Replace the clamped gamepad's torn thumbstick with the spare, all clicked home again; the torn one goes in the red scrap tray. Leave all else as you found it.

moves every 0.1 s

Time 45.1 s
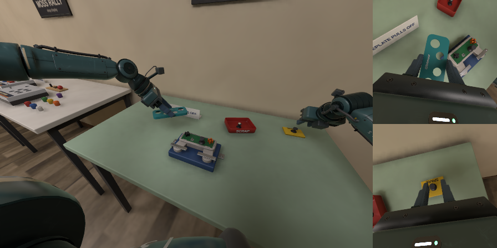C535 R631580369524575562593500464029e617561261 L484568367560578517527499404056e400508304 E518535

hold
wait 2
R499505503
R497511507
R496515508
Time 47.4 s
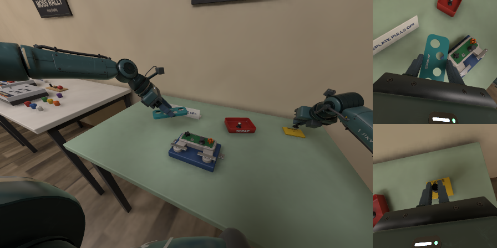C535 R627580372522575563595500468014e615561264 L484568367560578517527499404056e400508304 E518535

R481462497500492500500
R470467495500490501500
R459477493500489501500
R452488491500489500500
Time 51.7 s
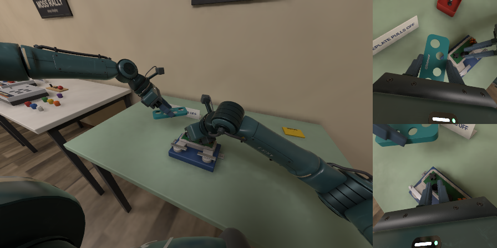C535 R504578345466573559587499550015e586569284 L484568367560578517527500404056e400508305 E518535

R501514500
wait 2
R501509500
R501505500
R501501500
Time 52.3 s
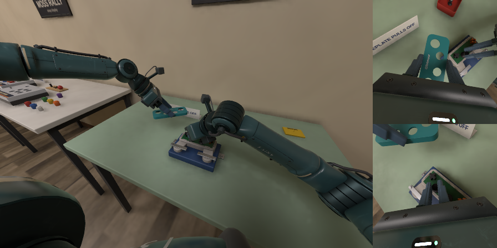C535 R504577345466573559587499550015e586569284 L484568367560578517527499404056e400508304 E518535

R501499500
R501498500
hold
R501498500500500500500
hold
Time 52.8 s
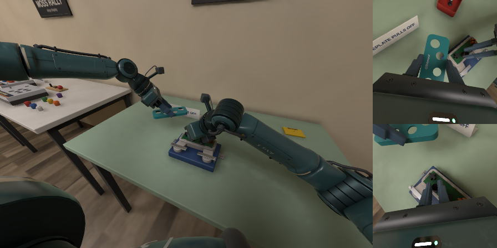C535 R504577345467575557587500550015e586568284 L484568367560578517527499404056e400508304 E518535

hold
R500500500
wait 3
R500500500500500500513
hold
hold
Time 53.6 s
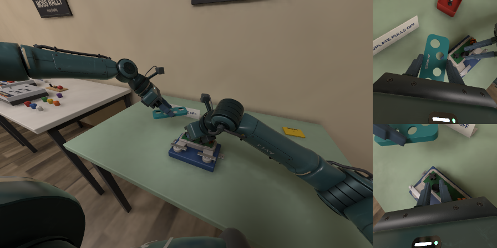C535 R504577345467575557587500550026e586568284 L484568367560578517527499404056e400508304 E518535

hold
R500497500
R501489499
R502481499 L501500499
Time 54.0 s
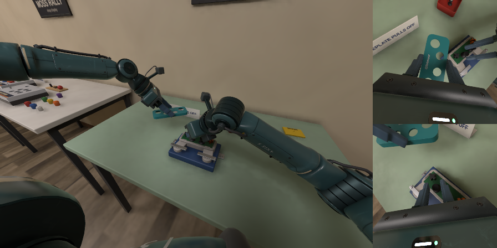C535 R504575344467575557587500550027e586567284 L484568367560578517527499404056e400508304 E518535

R504473498 L504500496500503500500
R511472493500501500500 L508500492500507500500
R522478485499503500500 L514500488500511500500
R532486478499504500500 L520499484500514500500
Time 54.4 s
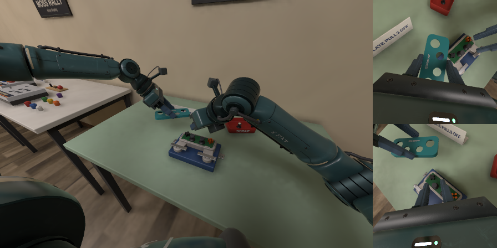C535 R510564341468575558588500548027e589561285 L488568363561578511518499402056e402509306 E518535

R538492474499504499500 L523499481500516500500
R540495472498504499500 L523500481500517500500
R540495472498504499500 L522500481500517500500
R540495473499504499500 L522500481500517499500
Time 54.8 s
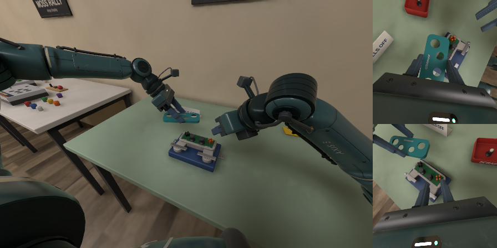C535 R525561330472576558590500543027e603561276 L497568356562578497495499400056e407509310 E518535

R539495473499504500500 L522500480500517499500
R536496475498504500500 L521501481500516500500
R531496479498504499500 L521503482500515500500
R523497484 L519508484500513500500
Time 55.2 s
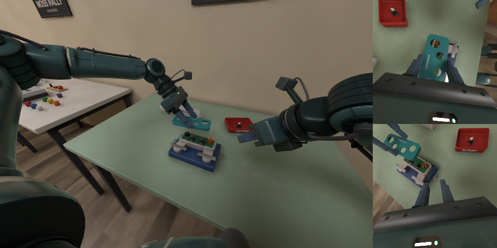C535 R543559318476577559593500537027e614561265 L507569347559578479468499405056e415510315 E518535

R515499489499501500500 L515516488500509500500
R509500494499501500500 L511519492500505500500
L506515495
L503509497
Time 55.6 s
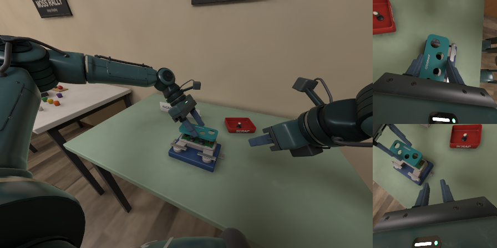C535 R547559315477578559593500536027e618561260 L513576342557578474459499409056e419513319 E518535

hold
hold
L499500501
hold
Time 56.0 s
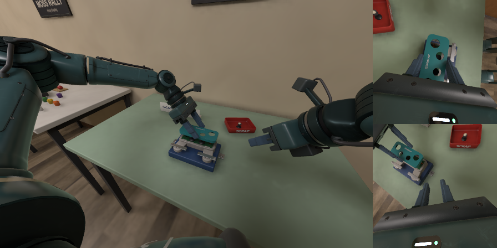C535 R547559315477578559593500536027e618561260 L513577342557578474459499409056e419513319 E518535

hold
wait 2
L500504500
L500508500
L500511500
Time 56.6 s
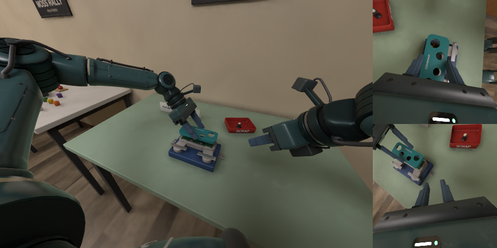C535 R547559315477578559593500536027e618561260 L513578342557578474459500409056e419514319 E518535

L500512500
L500512500
L500512501
L500512500
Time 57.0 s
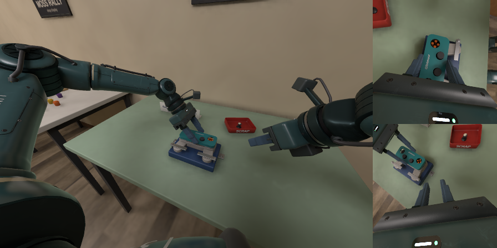C535 R547559315477578559593500536027e618561260 L513584342557578474459499409056e420516320 E518535

L500511500
R500500500 L500515501
L500520501
L500523501
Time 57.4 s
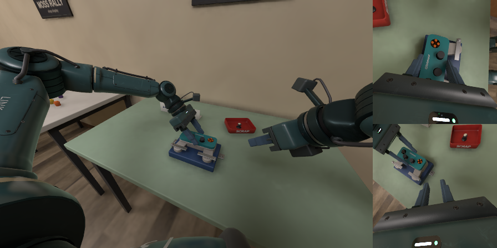C535 R547558315477578559593500536027e618561261 L513585343557578474459499409056e420517321 E518535

L500526501
L500527501
hold
hold
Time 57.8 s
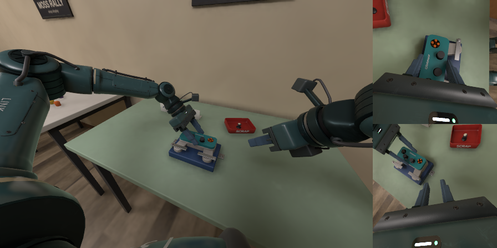C535 R547558315477578559593500536027e618561261 L513585343559576474459500409056e420518322 E518535

L500522501
L500517501
L500511501
L500505501
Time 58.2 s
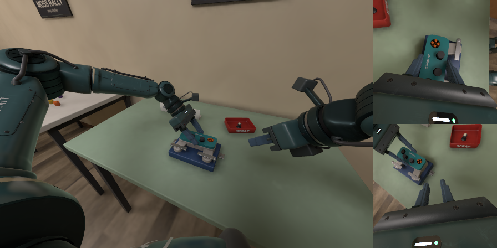C535 R547558315477578559593500536027e618561261 L513584342559577474459500409056e419518321 E518535

L500501501
L500498501
L500497501
hold
hold
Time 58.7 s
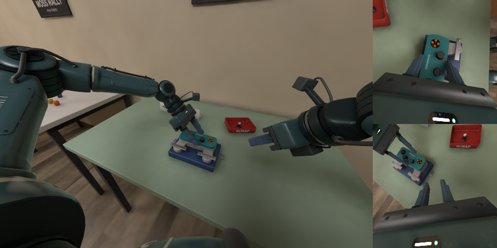C535 R547558315477578559593500536027e618560260 L513584342558577474459500409056e419517320 E518535

L500500500500500500500
hold
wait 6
L500500500500500500520
hold
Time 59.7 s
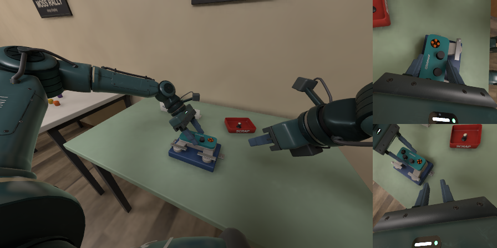C535 R547558315477578559593500536027e618560260 L513585342558577474459500409058e419517320 E518535

hold
hold
hold
hold
L500498500
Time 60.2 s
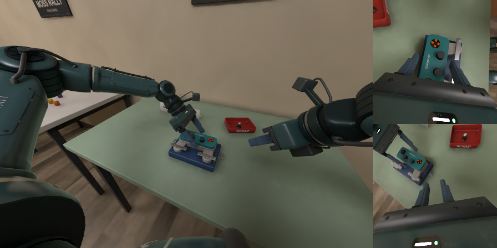C535 R547558315477578559593500536027e618560260 L513584342558577474459500409076e419517320 E518535

L500491500500500501500
L499482501
L497473500500499501500
L493468500500497500500
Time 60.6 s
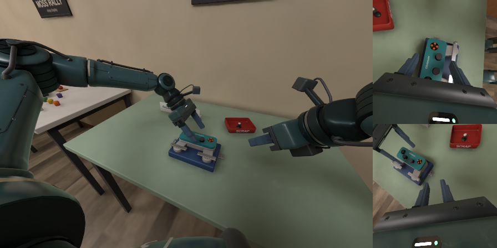C535 R547558315477578559593500536027e618560260 L512577342557578475460499408076e419513318 E518535

L484472500500493500500
L475479501500489500500
L468484502500486500500
L465488503500484501500
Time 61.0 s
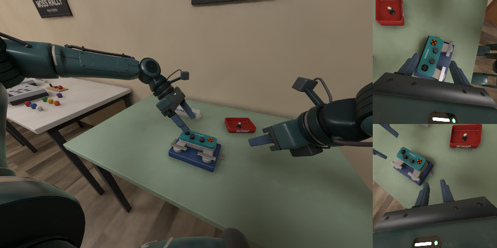C535 R547558315477578559593500536027e618561260 L502567343560578484475500403076e408508310 E518535

L466490502500485501500
L469491502500487500500
L475493502500489500500
L481495501500491500500
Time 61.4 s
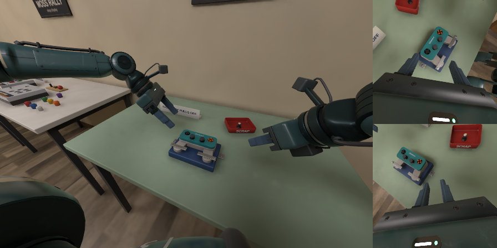C535 R547558315477578559593500536027e618561260 L488562344562578497496500400076e395509300 E518535

L488497501500494501500
L493498501500497501500
hold
hold
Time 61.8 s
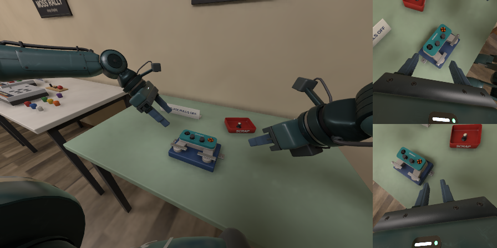C535 R547558315477578559593500536027e618560260 L485561344562579501502500400076e392510297 E518535

L500500500
hold
hold
hold
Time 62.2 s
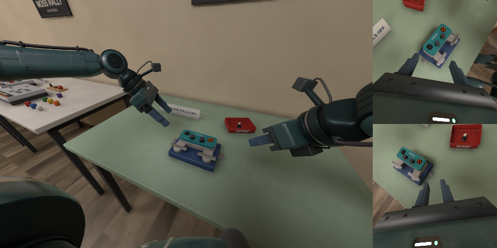C535 R547558315477578559593500536027e618560260 L485561344562579501502500400076e392509297 E518535

hold
hold
hold
hold
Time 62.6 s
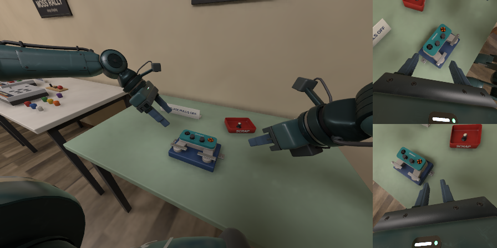C535 R547558315477578559593500536027e618560260 L485561344562579501502500400076e392509297 E518535

done
